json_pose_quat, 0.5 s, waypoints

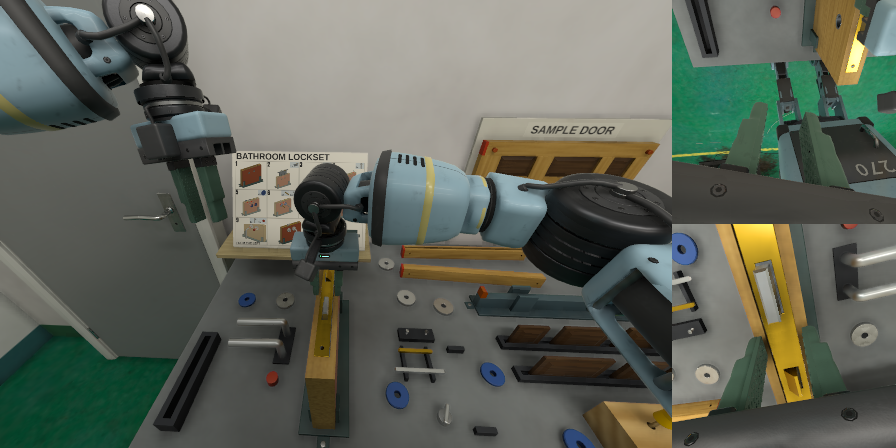R 456 32 1059, 1 0 -100, 0 100 0, 31. L 419 192 1252, -26 -13 -96, -22 -96 19, 28. Base. Head 2 35. Camera 141 3 1429, 82 3 -57, 3 -100 0
{"right": {"position": [0.456, 0.032, 1.059], "rotation": [0.007, 0.002, 1.000, -0.001], "gripper": 0.031}, "left": {"position": [0.419, 0.192, 1.252], "rotation": [0.083, 0.981, -0.123, -0.124], "gripper": 0.028}, "base": [0.000, 0.000, 0.000], "head": [0.034, 0.603]}

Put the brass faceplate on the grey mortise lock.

{"right": {"position": [0.457, 0.032, 1.062], "rotation": [0.008, 0.003, 1.000, -0.004], "gripper": 0.008}, "head": [0.034, 0.602]}
